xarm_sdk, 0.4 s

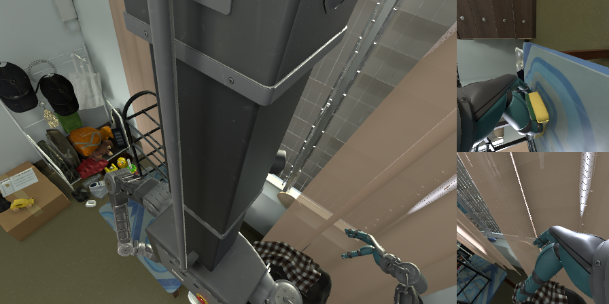R 404 -368 893, -21 71 -68, 98 17 -13, 96, tips 15 -12 123, 21 106 124, 4 106 125, -13 107 122. L 32 287 398, 81 -12 -57, 16 99 3, 48, tips 13 -14 124, 21 -76 126, 4 -77 125, -12 -70 122. Base. Camera -206 -127 1794, 56 32 -77, 61 -79 11
right.set_servo_cartesian([403.8, -368.1, 893.4, -169.5, -46.6, 91.9])
right.set_gripper_position(850)
right.move_thumb(15.0, -12.2, 123.0)
right.move_index(21.1, 105.7, 124.2)
right.move_middle(4.1, 106.4, 125.3)
right.move_ring(-12.7, 106.8, 121.7)
left.set_servo_cartesian([32.4, 286.9, 397.7, 177.3, 54.9, 168.3])
left.set_gripper_position(426)
left.move_thumb(13.1, -13.5, 124.2)
left.move_index(21.1, -76.3, 125.9)
left.move_middle(3.9, -77.0, 125.3)
left.move_ring(-12.3, -70.4, 121.7)
base.move(0.0, 0.0, 0.0)

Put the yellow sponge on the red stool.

right.set_servo_cartesian([403.8, -368.8, 893.8, -169.5, -46.6, 91.9])
right.move_thumb(14.9, -12.0, 123.1)
right.move_index(21.1, 105.6, 124.3)
right.move_middle(3.8, 106.2, 125.7)
right.move_ring(-12.7, 106.7, 121.7)
left.set_servo_cartesian([10.2, 248.0, 396.6, 177.5, 54.7, 168.4])
left.set_gripper_position(294)
left.move_thumb(14.9, -19.6, 123.9)
left.move_index(21.3, -73.9, 125.6)
left.move_middle(4.1, -75.6, 125.1)
left.move_ring(-12.4, -71.1, 121.7)
